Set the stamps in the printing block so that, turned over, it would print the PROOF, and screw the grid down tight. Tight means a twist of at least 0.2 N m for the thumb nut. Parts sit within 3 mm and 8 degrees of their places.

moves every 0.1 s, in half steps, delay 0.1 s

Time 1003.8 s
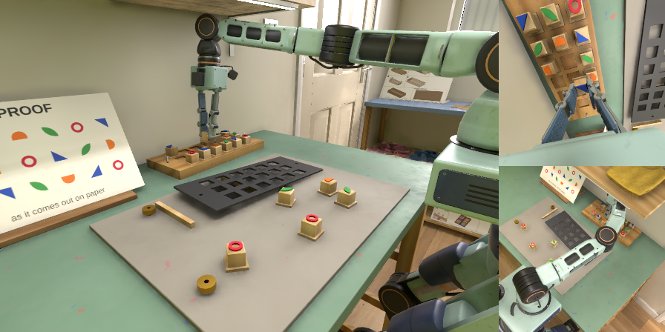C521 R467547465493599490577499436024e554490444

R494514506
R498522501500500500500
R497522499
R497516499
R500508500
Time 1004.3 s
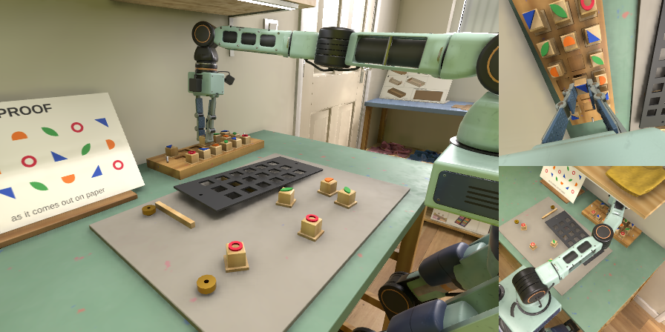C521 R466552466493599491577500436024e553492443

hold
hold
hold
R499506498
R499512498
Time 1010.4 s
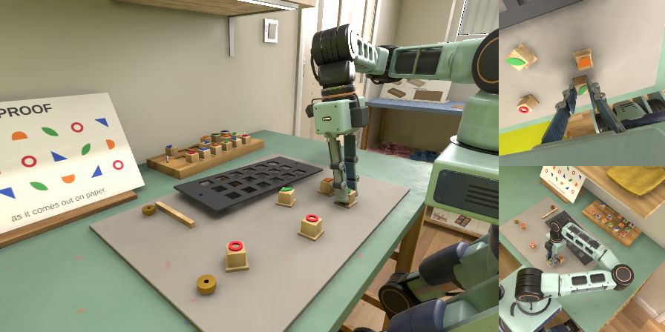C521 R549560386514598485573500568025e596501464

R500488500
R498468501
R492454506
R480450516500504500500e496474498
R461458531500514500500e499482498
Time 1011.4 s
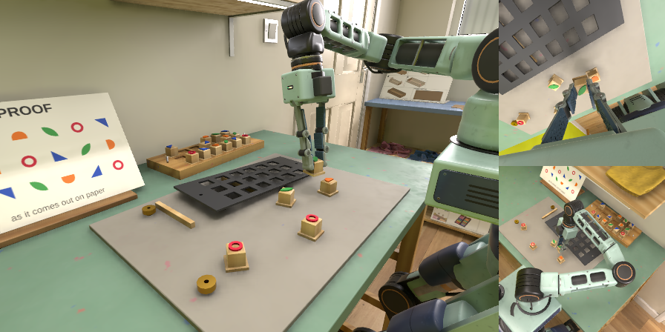C521 R530547401510598481590500544024e595494464

R415502567501542502500e482490495
R418500568504542502500e477492494
R418500568504542502500e474496493
R415502567501542502500e467496491
R415502567501542502500e463494489
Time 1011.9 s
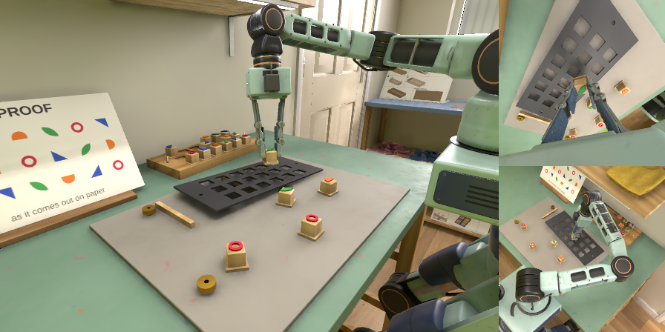C521 R507547420502598478600500507024e588492462

R417500566502542503500e463494489
R417500566502542503500e459494486
R417502566503542501500e453494481
R415504567503542501500e450492476
R414502565502542503500e446490474
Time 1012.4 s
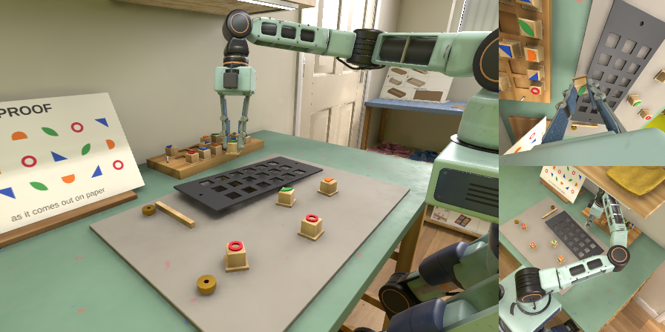C521 R485547437494598479595499468024e575491457

R417500566502542503500e438494469
R418500565504540502500e431498462
R425502558504532502500
R436502548504522502500
R454504536504512502500
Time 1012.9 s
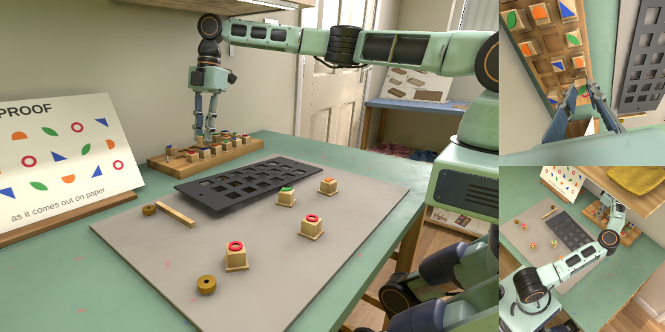C521 R464546454487597482579499439024e556489446

R475508520
R490512509
R495520503
R498524501
R500522500
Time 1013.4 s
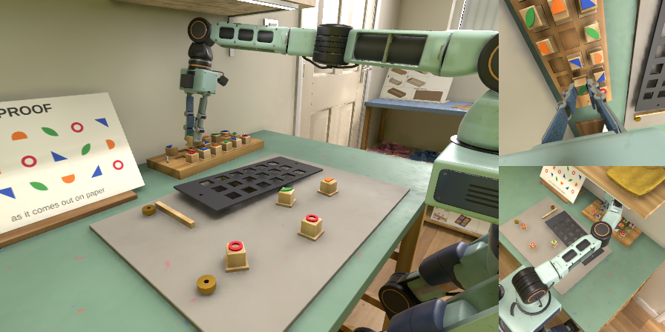C521 R459550458486598484577500436024e552491442

R501512502
hold
R500500500
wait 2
R499506498
R499512498
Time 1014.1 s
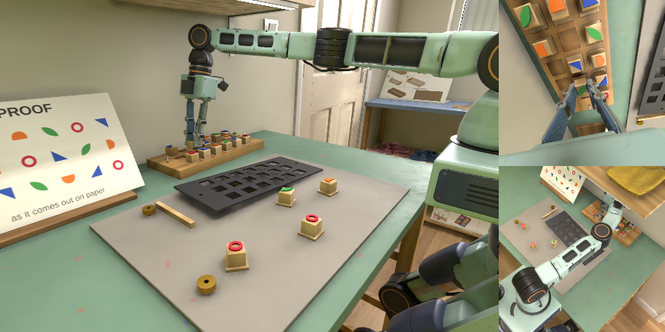C521 R459552458486598484577501436024e552492443

R500516500
R500514500
R502514499
R502512499
R500508500
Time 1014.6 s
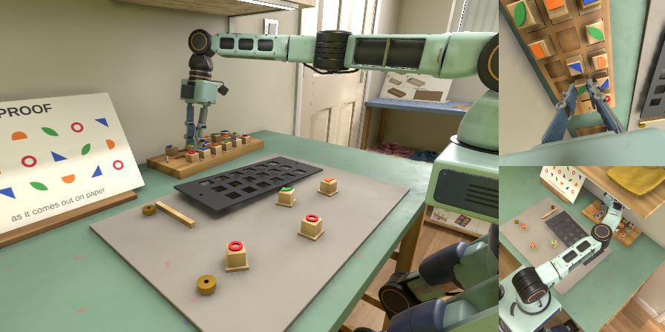C521 R459556458486598484577501436024e553493443

hold
hold
R500502500500500500510
R500502500500500500508
hold
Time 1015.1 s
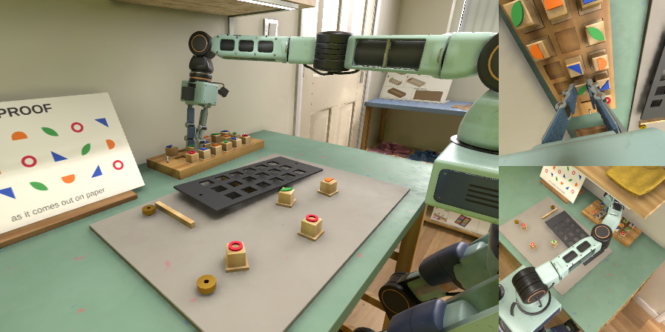C521 R459557458486598483577500436027e553494443

hold
R500490500
R498476501
R500464500e492488496
R500460500
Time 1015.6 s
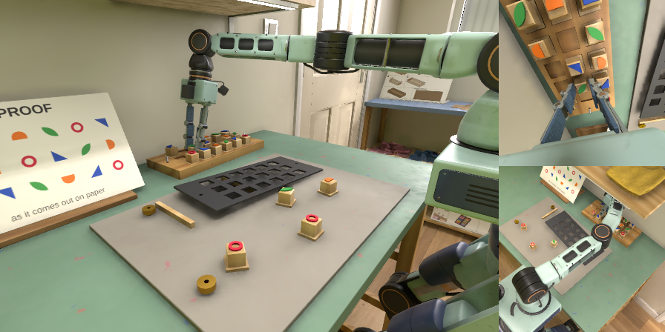C521 R459554458486598483577500436033e552492442

R502466496
R509480489
R524492472500498500508
R545498448499496498500
R562500431499494498500e571506551
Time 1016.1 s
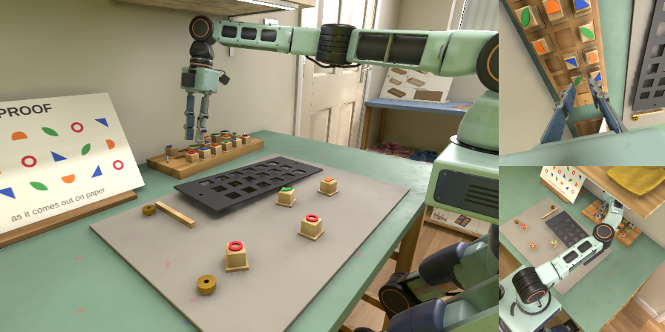C521 R462547453486598484578501437035e560489448

R570500421500492500500e573506547
R571500419497490499500e566506537
R571500416496490498500e555502528
R569500417497490499500e549498522
R571500416497490499500e544500519
